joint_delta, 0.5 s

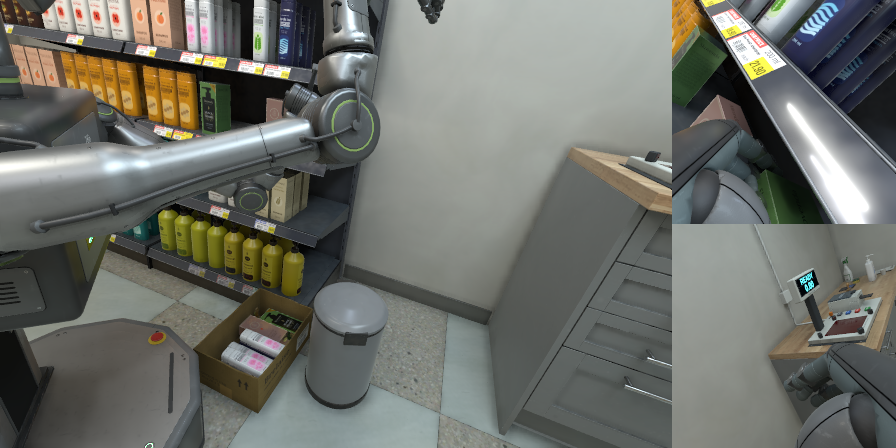R joints 100 13 87 19 -111 86, 712 9 1188, 46 72 -52, 86 -50 8, 114, tips 18 -13 147, 25 124 148, 5 125 149, -15 125 145, -33 123 122. L joints 58 14 106 -63 -106 106, 724 420 935, 85 49 -19, 50 -87 1, 63, tips 18 -1 148, 18 -111 150, 8 -52 88, -12 -48 79, -25 -47 70. Torso joints 335. Camera 303 -643 1045, 42 80 -44, 91 -40 13

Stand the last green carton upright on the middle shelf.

L496436604409483394506t500504500i500496500m500500500r500500500l500500500
